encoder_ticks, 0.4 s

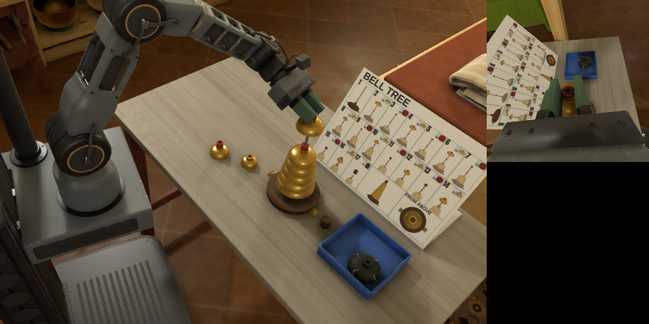R joints -6 22 104 -79 60 -61, 575 -108 1046, 39 -82 -42, -90 -43 0, 21. Torso joints 458. Base. Camera 54 -736 1734, 33 58 -74, 91 -41 8
1980,2304,3233,1146,2736,1358,21,458,0,0,2048

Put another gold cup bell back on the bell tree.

1981,2314,3239,1138,2732,1374,12,458,0,0,2048
